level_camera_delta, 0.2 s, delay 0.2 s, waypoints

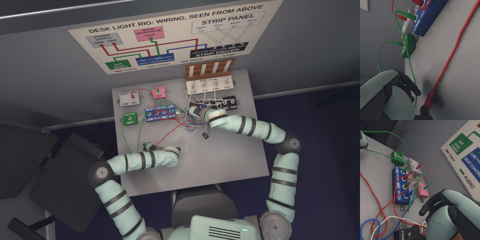R 49 1025 196, 0 100 0, -81 0 59, 11, tips 14 22 90, 15 56 92, 6 36 62. L -174 1133 26, -32 89 -32, 71 0 -70, 12, tips 14 -22 90, 14 -57 92, 5 -37 62. Base. Camera 1150, -2 99 17, 100 2 0

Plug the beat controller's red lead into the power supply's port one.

R500500500500501500501t499500500i500500500m500500500 L502513501496501504501t500500500i500500500m500500499 B500500500
